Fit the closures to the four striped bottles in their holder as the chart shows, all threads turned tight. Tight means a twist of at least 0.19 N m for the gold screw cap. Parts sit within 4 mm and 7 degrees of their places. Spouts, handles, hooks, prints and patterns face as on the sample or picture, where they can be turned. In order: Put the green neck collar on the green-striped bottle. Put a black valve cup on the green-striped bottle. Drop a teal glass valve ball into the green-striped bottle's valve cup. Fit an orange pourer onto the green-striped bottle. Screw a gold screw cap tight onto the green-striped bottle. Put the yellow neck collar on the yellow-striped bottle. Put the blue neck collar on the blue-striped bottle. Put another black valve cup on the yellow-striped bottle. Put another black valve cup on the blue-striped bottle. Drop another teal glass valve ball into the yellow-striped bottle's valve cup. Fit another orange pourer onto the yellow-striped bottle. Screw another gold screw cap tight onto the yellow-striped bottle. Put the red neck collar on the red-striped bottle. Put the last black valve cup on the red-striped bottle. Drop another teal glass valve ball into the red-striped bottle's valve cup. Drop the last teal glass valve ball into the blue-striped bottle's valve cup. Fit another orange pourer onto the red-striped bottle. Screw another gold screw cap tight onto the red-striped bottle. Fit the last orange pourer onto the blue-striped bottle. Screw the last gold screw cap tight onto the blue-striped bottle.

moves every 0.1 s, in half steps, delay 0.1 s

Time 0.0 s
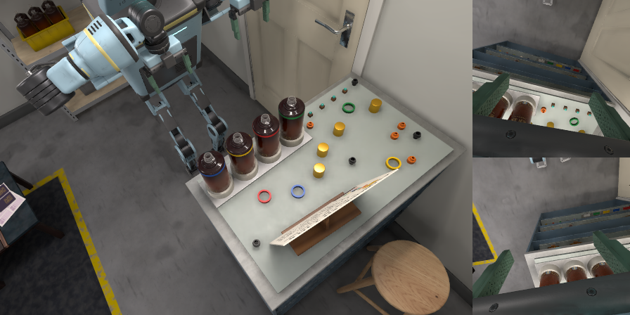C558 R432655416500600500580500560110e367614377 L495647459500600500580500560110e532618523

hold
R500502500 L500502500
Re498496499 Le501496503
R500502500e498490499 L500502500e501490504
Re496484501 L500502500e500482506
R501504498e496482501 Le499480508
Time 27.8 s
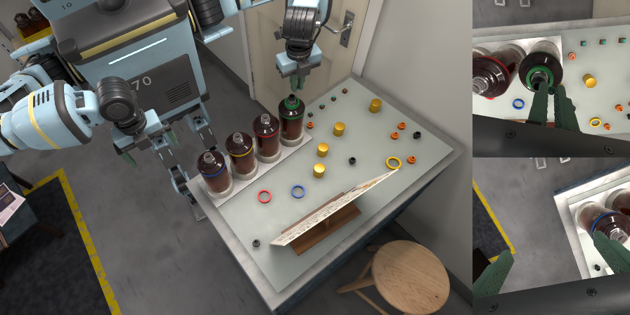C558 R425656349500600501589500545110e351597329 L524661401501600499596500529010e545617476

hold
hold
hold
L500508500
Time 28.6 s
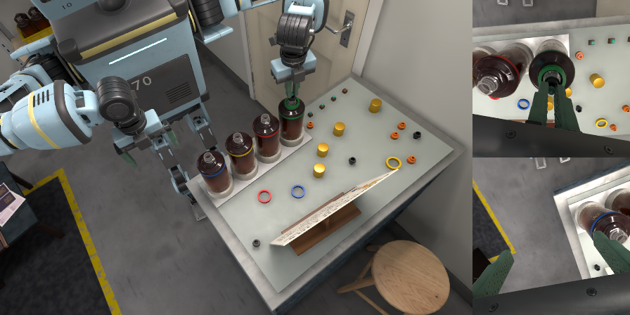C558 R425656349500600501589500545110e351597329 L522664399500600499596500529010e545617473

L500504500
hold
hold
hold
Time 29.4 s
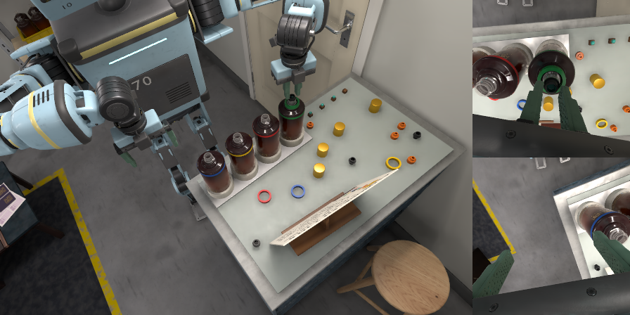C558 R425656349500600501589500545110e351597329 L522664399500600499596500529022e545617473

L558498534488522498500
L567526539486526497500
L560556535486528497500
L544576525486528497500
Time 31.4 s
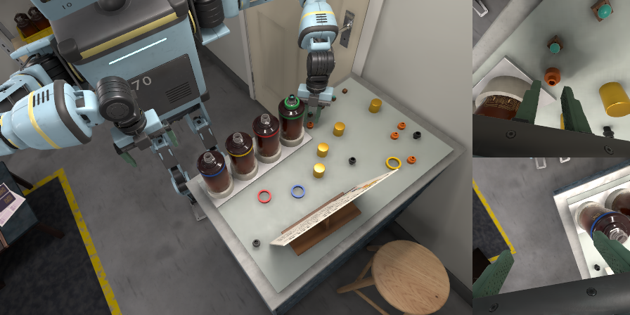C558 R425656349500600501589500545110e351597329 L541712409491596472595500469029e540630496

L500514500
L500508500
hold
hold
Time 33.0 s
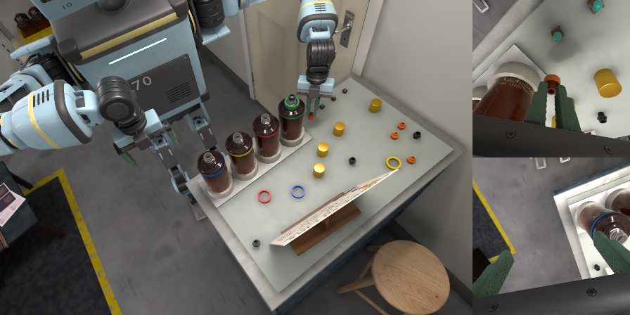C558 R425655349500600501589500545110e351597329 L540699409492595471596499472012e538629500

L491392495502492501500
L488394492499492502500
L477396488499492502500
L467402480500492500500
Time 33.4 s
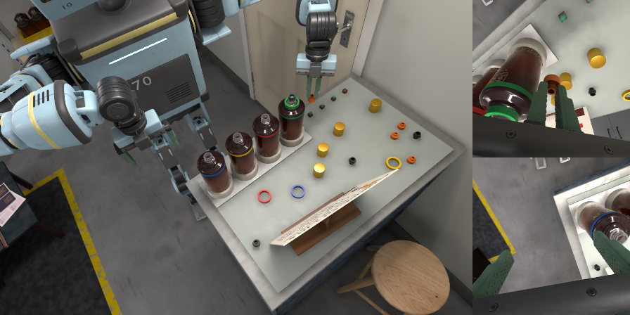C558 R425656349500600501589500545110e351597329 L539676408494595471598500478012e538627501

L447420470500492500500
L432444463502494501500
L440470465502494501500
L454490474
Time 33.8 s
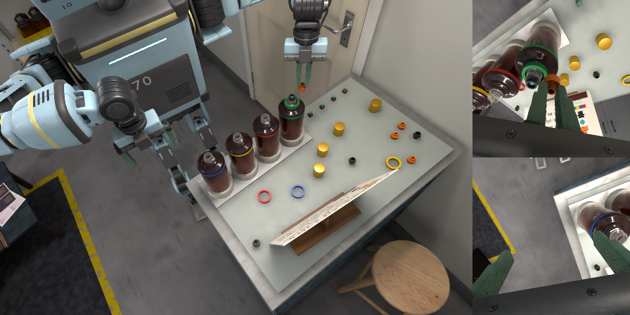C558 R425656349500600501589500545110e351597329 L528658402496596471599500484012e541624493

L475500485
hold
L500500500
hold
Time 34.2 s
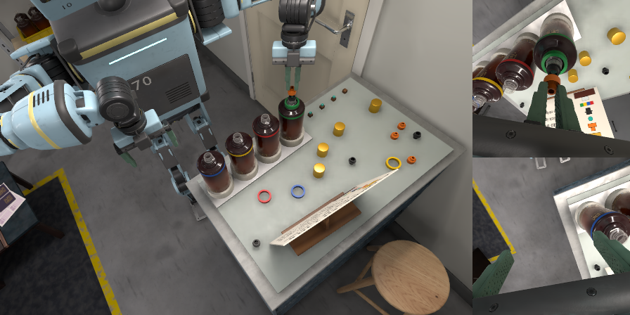C558 R425656349500600501589500545110e351597329 L522657399496596471599500485012e543623488

L500502500
L500510500
L501518503
L501520503
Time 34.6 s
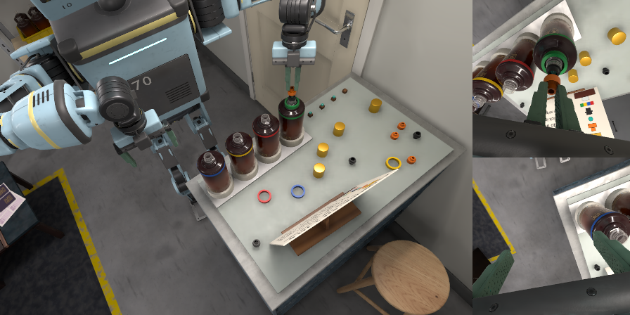C558 R425656349500600501589500545110e351597329 L522658399495596471599500485012e543623488

L500516500
L498512499
L500508500
L500504500
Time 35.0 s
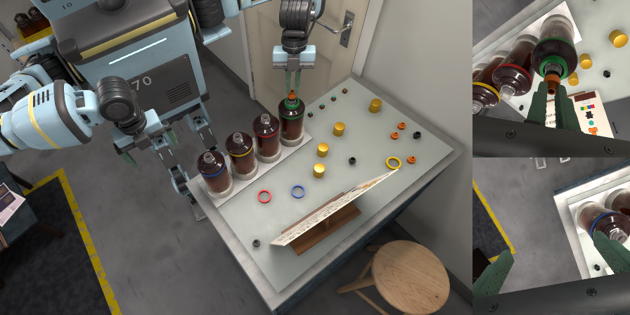C558 R425656349500600501589500545110e351597329 L522661399495596471599500485012e543624489

L500502500
hold
hold
L501504498
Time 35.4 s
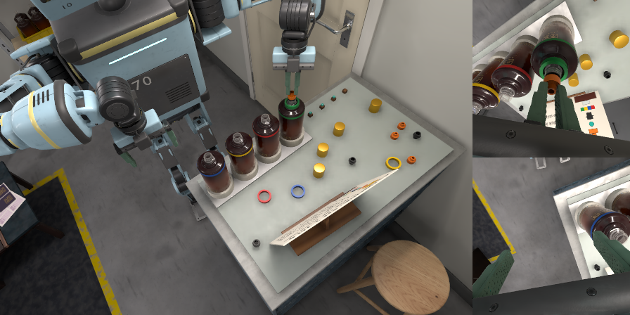C558 R425656349500600501589500545110e351597329 L522662399495596471599500485012e542624489

L501506498498500499517
L500504500
hold
hold
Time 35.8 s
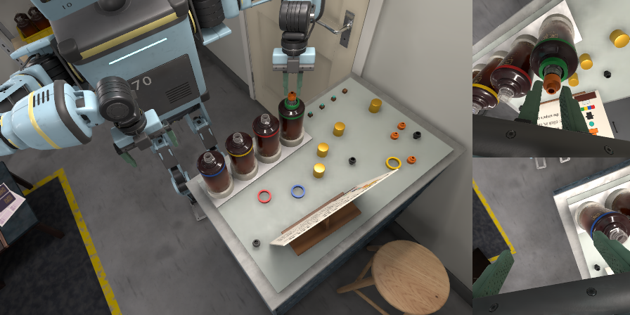C558 R425656349500600501589500545110e351597329 L522663399496595470599500485029e542624489

L500500500504498501500
L500502500518500498500
L500504500531500496500
L501504498538500494500
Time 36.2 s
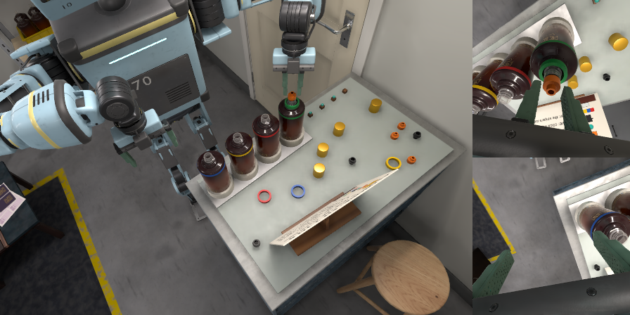C558 R425655349500600500589500545110e351597329 L522663399496597475599500485029e543624486

L500502500536500493500
L499500502522500497500
L501500503509500499500
hold
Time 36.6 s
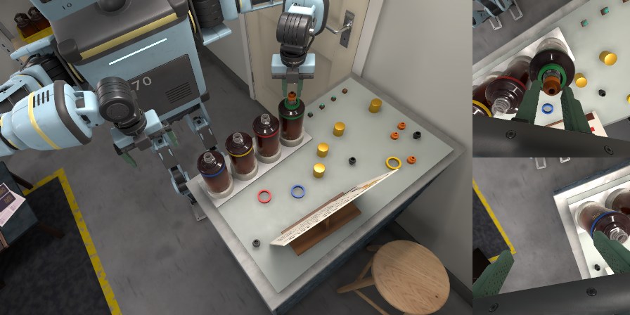C558 R425656349500600501589500545110e351597329 L522663399500600499599500486029e546622472

L500500500500500500471
hold
hold
hold
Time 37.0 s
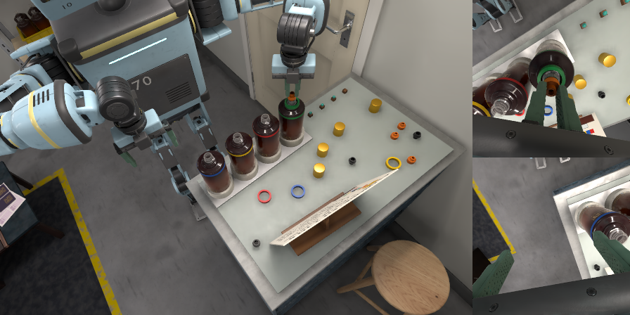C558 R425655349500600501589500545110e351597329 L522663399500600499599500486013e546622472

hold
hold
L500508500
L500518500
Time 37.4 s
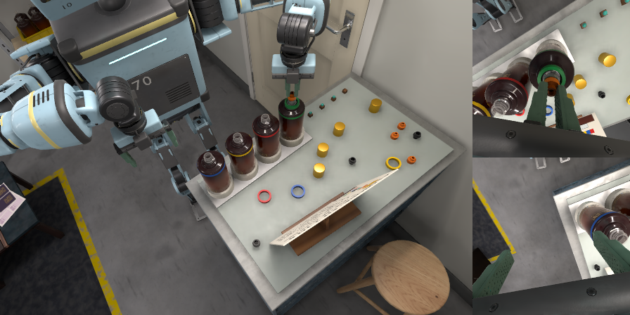C558 R425656349500600501589500545110e351597329 L522663399500600499599500486012e546622472

L500526500
L500534500
L500538500
L502536501
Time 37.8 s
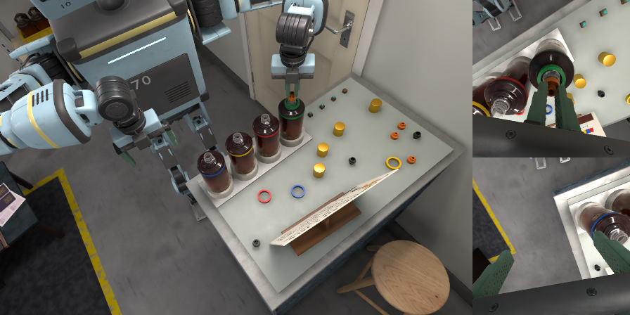C558 R425656349500600501589500545110e351597329 L522663399501600498599499486012e546622472

L502520501
L502506501
L500504500
L500502500
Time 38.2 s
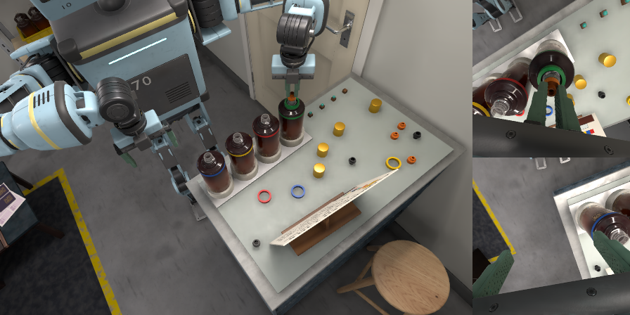C558 R425656349500600501589500545110e351598329 L522664399500600500599500486012e546622472

hold
hold
L500502500500500500512
hold
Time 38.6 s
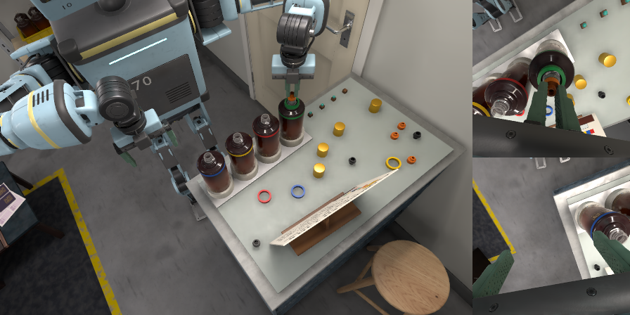C558 R425655349500600500589500545110e351597329 L522664399500600499599500486012e546622472

hold
hold
hold
hold
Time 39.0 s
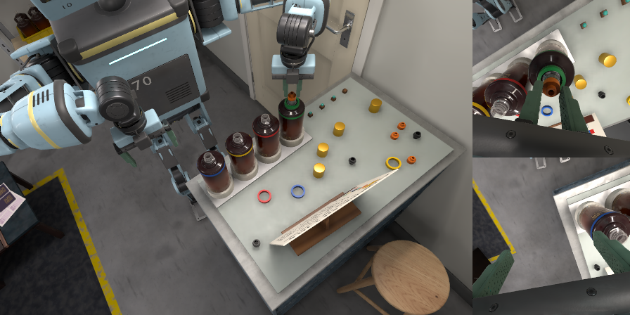C558 R425655349500600500589500545110e351597329 L522664399500600499599500486024e546622472

L501498498
L501488498
L504476501500500500526
L525472508500492500500
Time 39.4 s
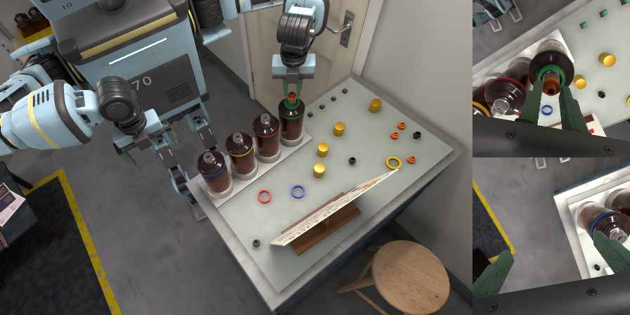C558 R425655349500600501589500545110e351597329 L522663399500600499599500486024e546622472

L550476515500484500500
L573492522500478500500
L590508528500472500500
L594526529500470500500
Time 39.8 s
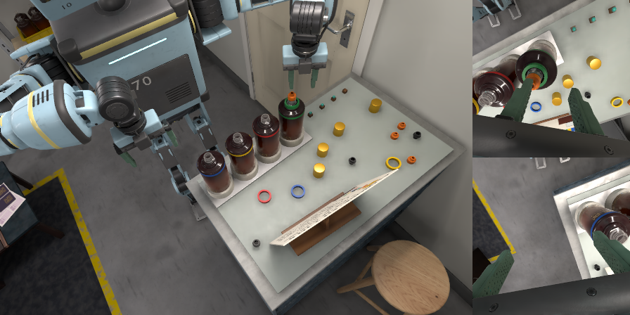C558 R425655349500600501589500545110e351597329 L531658402500600499600500496050e545622476

L590536526500470500500
L587544525500470500500
L587550525500470500500
L584552526501472498500
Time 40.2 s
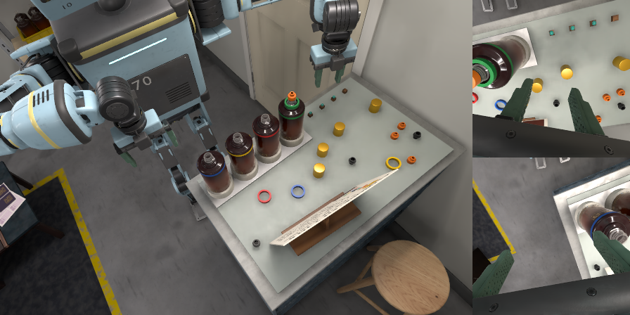C558 R425655349500600501589500545110e351597329 L551665408499600499598501519050e544624484

L584554526501470498500
L583554524501470498500
L581556523500470500500
L579558522500470500500e503502491
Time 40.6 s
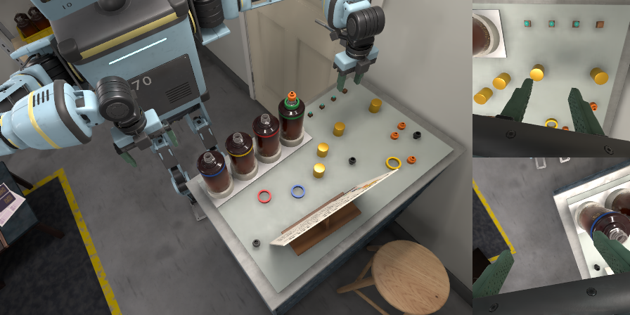C558 R425655349500600501589500545110e351597329 L570677413500600499592501540050e543627486

L578560524501472498500e503502486
L577558522499472497500e505506479
L575564523499470497500
L568570518500472500500
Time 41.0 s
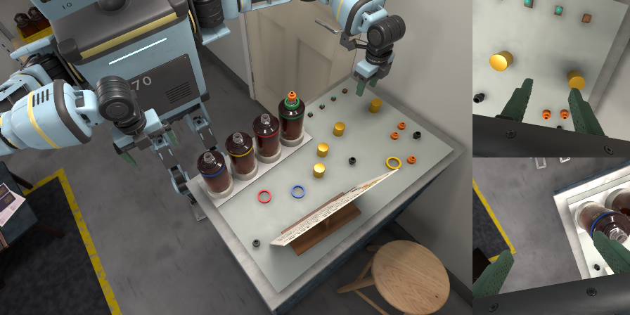C558 R425655349500600500589500545110e351597330 L587689418500600499581501559050e544628483

L560568516500474500500
L540558511501484498500
L521544507
L508524501
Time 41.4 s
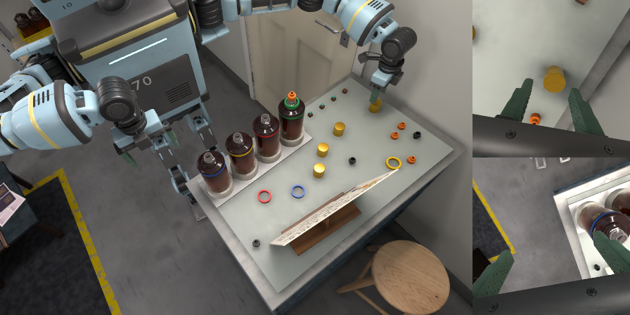C558 R426656349500600501589500545110e351597329 L599704422499600499569501573050e545632475

hold
hold
hold
L500518500
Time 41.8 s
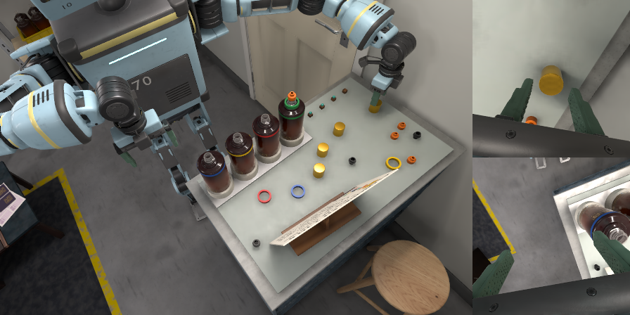C558 R425655349500600501589500545110e351597329 L600707422500600499569501573050e545633473

L500534500
L500542500
L500540500
L500530500
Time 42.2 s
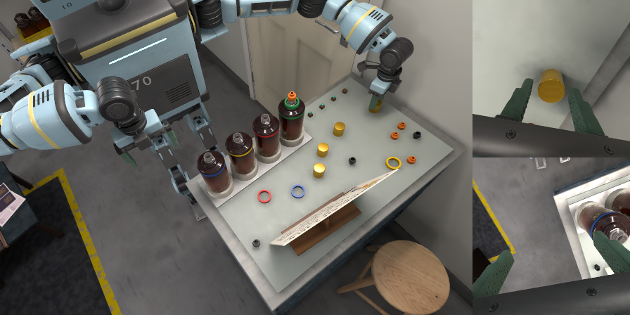C558 R425656349500600501589500545110e351597329 L600713422500600499569501573050e545635472

L500518500
L500508500
hold
hold
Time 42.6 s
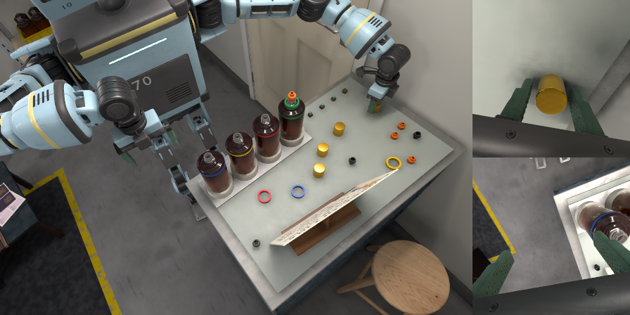C558 R425655349500600501589500545110e351597329 L600717422500600499569501573050e545637470

L500500500500500500460
L500500500500498500460
L500500500500498500460
L500500500500500500490
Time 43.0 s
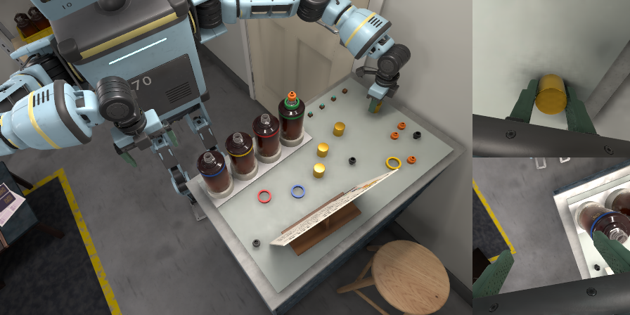C558 R425656349500600501589500545110e351597329 L600717422500600499568501573036e545637470

L500500500500500500490
L500500500500500500490
hold
hold
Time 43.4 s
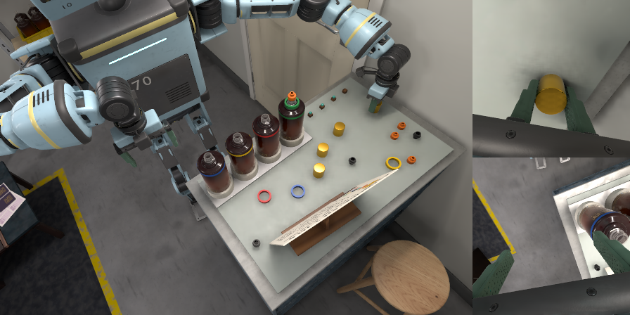C558 R425656349500600501589500545110e351597329 L600717422500600499568501573036e545637470

hold
hold
L500472500500498500500
L500442500500492500500
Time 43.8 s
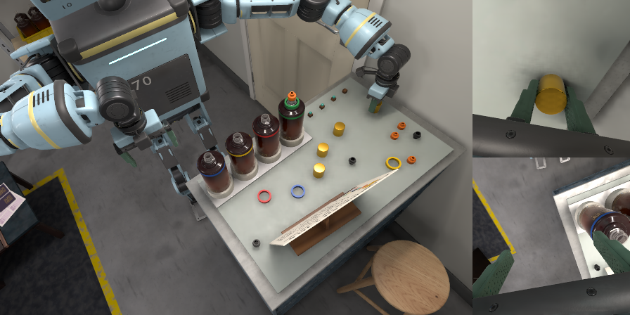C558 R425656349500600501589500545110e351597329 L600717422500600499568501573036e545637470

L498416499500480500500
L494404498500468500500
L492396497500464500500
L490396499499462502500e497468520
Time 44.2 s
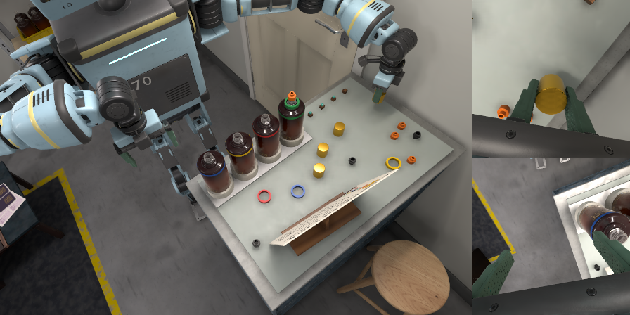C558 R425655349500600501589500545110e351597329 L600704422500600499560501580036e545631475

L487400496499462502500e497470514
L481400494500464500500
L470404490502464501500
L458410488501462503500
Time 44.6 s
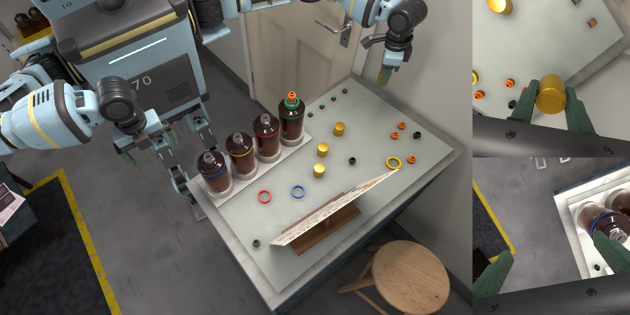C558 R425655349500600501589500545110e351597329 L597678421501600499533501595036e545625479

L437430481499462502500
L417456476500464500500
L404472472500462500500
L401480469499462502500
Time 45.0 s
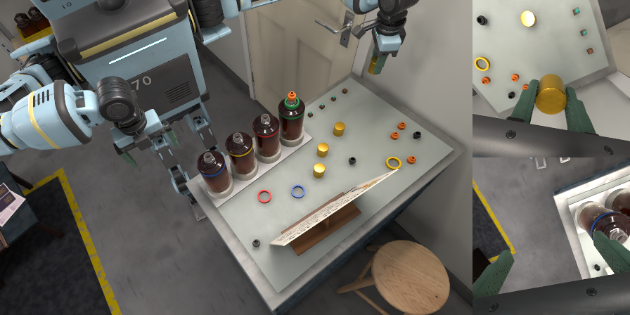C558 R425656349500600501589500545110e351597329 L584663417501600499505501600036e544623483

L401486469501462503500
L399488468501462503500
L399490468499462502500
L398490470499462502500e503490486
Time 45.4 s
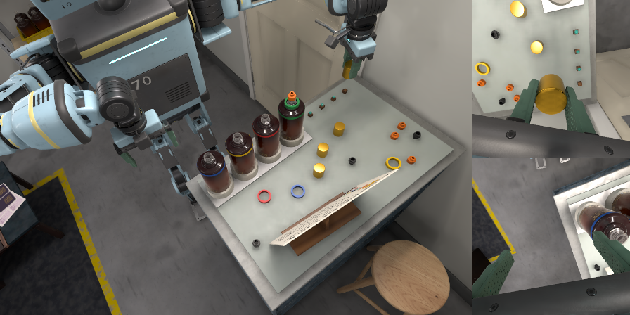C558 R425656349500600501589500545110e351597329 L562659411501600500477501597036e544623484

L398492470499462502500e504488482
L399492468499462502500e505488472
L399496468501462503500e506490462
L405492470499466502500e505486460
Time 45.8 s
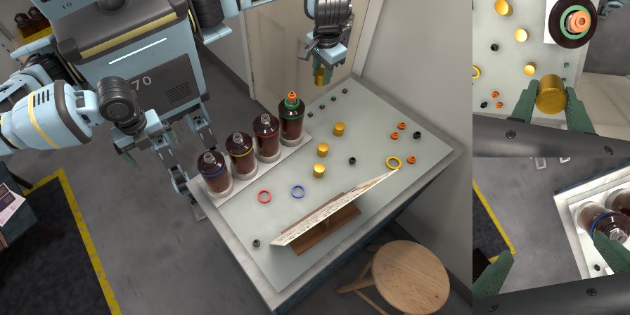C558 R425656349500600501589500545110e351597329 L543657406501600499453501588036e544621480

L420496475499472502500
L439496482500480500500
L466498489500488500500
L491500497
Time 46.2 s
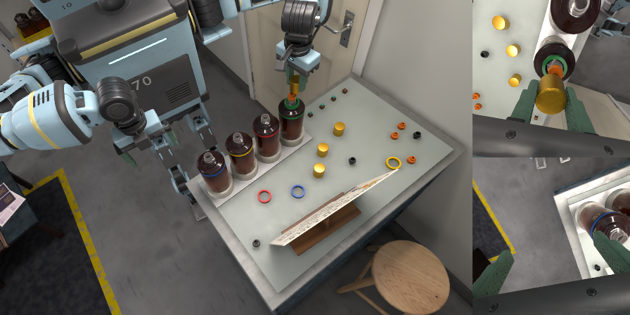C558 R425656349500600501589500545110e351597329 L523656400501600500433501575036e545619472

L500500500499500502500
L502500501
hold
L500502500
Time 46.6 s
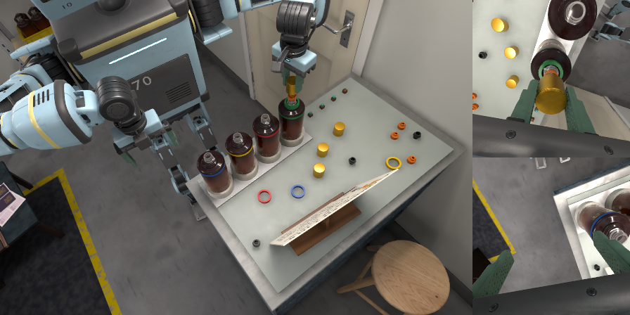C558 R426655349500600501589500545110e351597329 L522656399500600499432501573036e545618471

L500508500
L500516500
L502526501
L500532500
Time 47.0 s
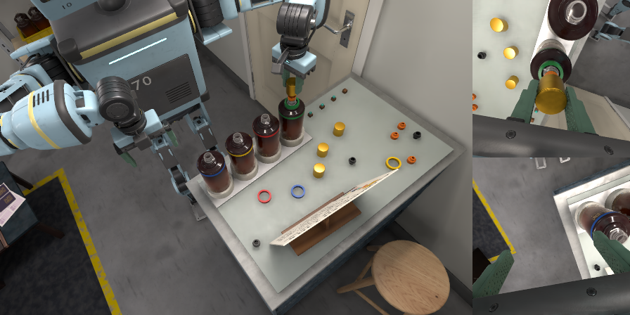C558 R425656349500600501589500545110e351597329 L522658399500600499432500574036e545619472

L500530500
L500526500
L500520500
L500516500
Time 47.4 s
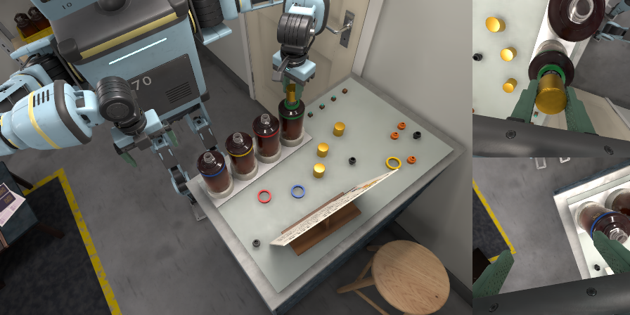C558 R425656349500600501589500545110e351597329 L522664399500600499432501573036e546621472

hold
hold
hold
hold
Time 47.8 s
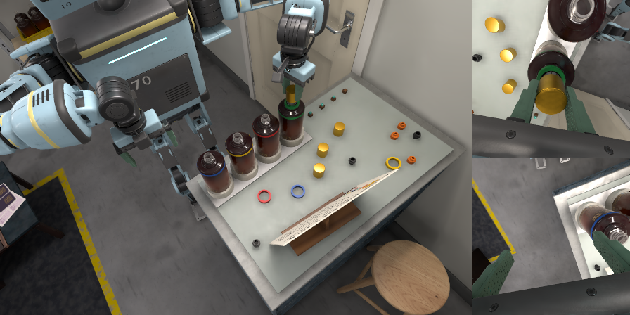C558 R425656349500600501589500545110e351597329 L522665399500600499432501573036e546621473

hold
L502506501
L502500501
hold
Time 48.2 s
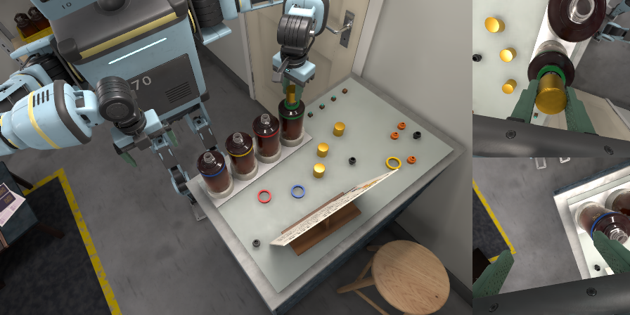C558 R425656349500600501589500545110e351597329 L522665399500600499432501573036e546621473

hold
L499504502
L499508502
hold
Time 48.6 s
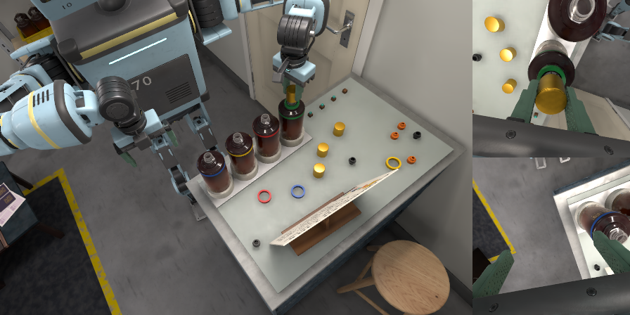C558 R425655349500600500589500545110e351597329 L522665399500600499432501573036e546621473

L500510500
hold
hold
L500504500
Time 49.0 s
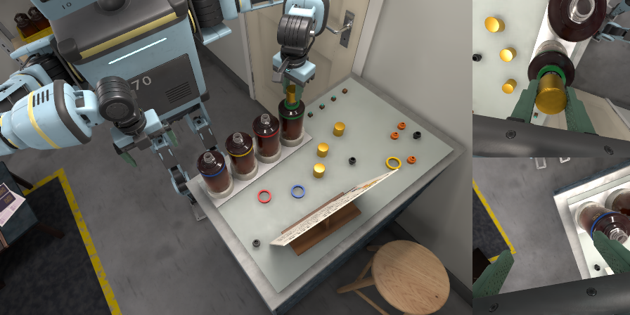C558 R425656349500600501589500545110e351597329 L522665399500600499432501573036e546621473

L498500499
hold
hold
L500504500
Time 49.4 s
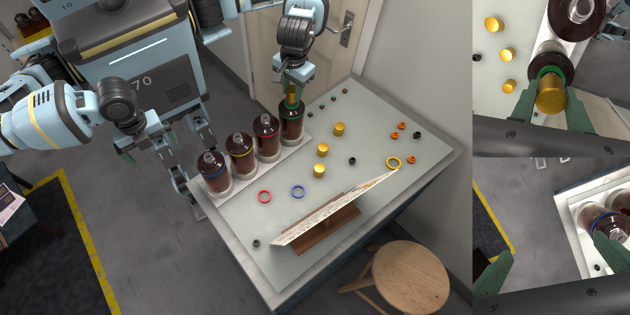C558 R426656349500600501589500545110e351597329 L522665399500600499432500574036e546621472

L500508500
hold
hold
hold
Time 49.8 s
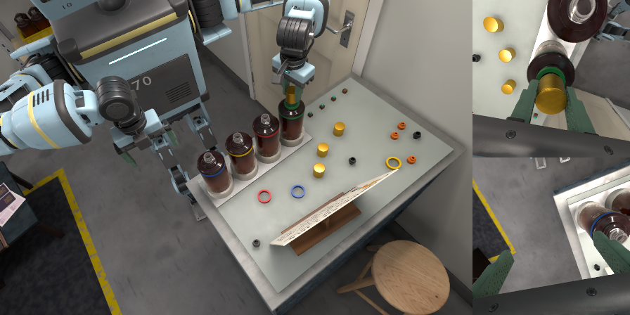C558 R425655349500600500589500545110e351597329 L522666399500600499432501574036e546622473

hold
L500504500500516500500
L500506500500536500500
L501508498500568500500
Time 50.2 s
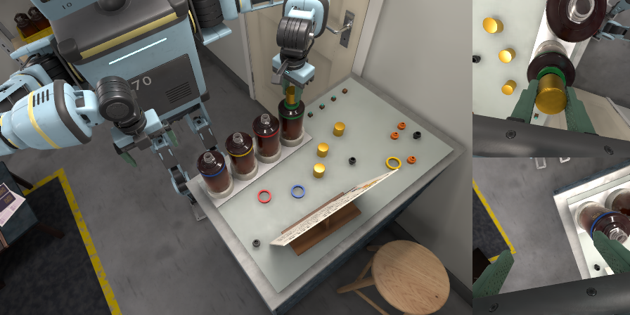C558 R425655349500600500589500545110e351597329 L522666399500600499436501576036e546622472

L503508499500596500500
L503508499500608500500e500500500
L502508501500612500500e499496502
L503508499500614500500
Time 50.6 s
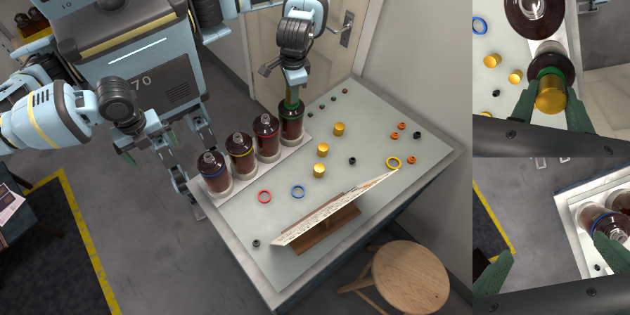C558 R425656349500600501589500545110e351597329 L521666399500600499493501600036e546622472

L503508499500614500500
L503508499500612500500
L502508501498614499500
L501508498498614499500
